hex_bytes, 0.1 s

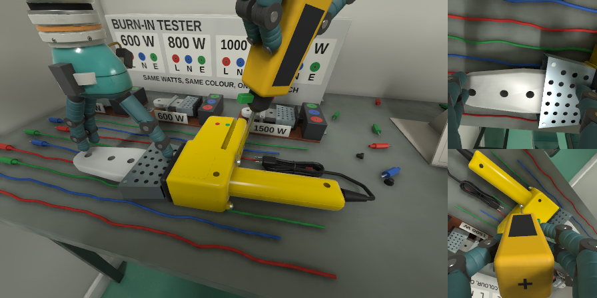R 59 20 193, -24 97 4, -84 -19 -51, 35, tips 0 -25 144, 12 27 146, -12 27 146. L -165 180 227, 0 100 -1, 98 0 -18, 126, tips 0 75 146, 12 -74 147, -12 -74 146. Base. Head 14 40. Camera 243, 0 64 77, 100 0 0

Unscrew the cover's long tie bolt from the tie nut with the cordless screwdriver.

8027FB81C800800800D76800800800800800800800800800800800800800800800000800800800800800800800800800800800800800800
